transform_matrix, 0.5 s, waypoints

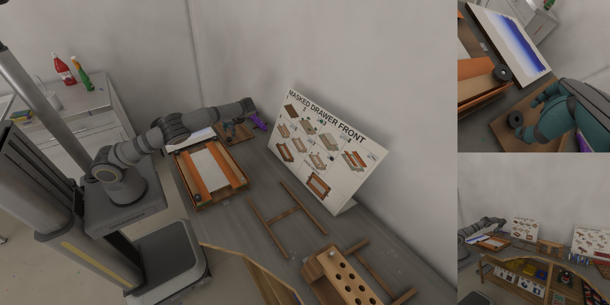R 554 95 57, 0 0 -100, -26 97 0, 24, tips 12 14 105, 12 65 105, 5 37 62. Base. Camera 233 -615 703, 28 65 -71, 89 -45 -5
matrix: -0.966 -0.259 -0.002 0.554 -0.259 0.966 0.000 0.095 0.001 0.000 -1.000 0.057; gripper: 0.024; thumb: 0.012 0.014 0.105; index: 0.012 0.065 0.105; middle: 0.005 0.037 0.062
base: 0.000 0.000 0.000

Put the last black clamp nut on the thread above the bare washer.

matrix: -0.966 -0.259 -0.001 0.553 -0.259 0.966 0.000 0.095 0.001 0.000 -1.000 0.022
